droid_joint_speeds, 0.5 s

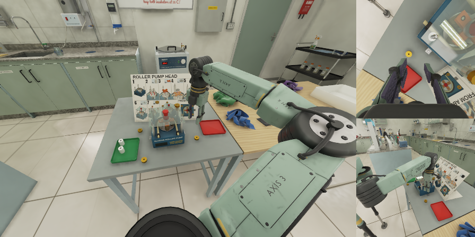R joints 75 112 -81 99 -67 95 77, 681 -178 928, 0 0 -100, 76 65 0, 41. Torso joints 573. Base. Camera 239 -15 1312, 75 -13 -65, -18 -98 0

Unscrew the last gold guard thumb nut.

[-0.62, 0.12, -0.09, -0.64, 0.04, 0.18, 1.94, 0.66, -0.004, 0.000, 0.000, 0.000]
